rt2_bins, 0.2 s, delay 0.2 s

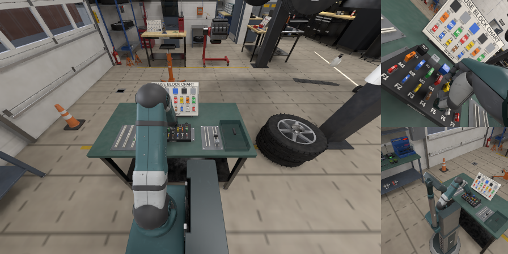R 71 -564 91, -1 0 -100, -1 -100 0, 21, tips 17 22 107, 17 72 107, 6 44 74. Base. Head -90 47. Camera -56 93 817, 0 -69 -73, -100 0 0

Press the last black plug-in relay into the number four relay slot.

0 128 128 128 128 128 128 199 128 128 128 128 128 128 128 128 128 94 128 128 128 128
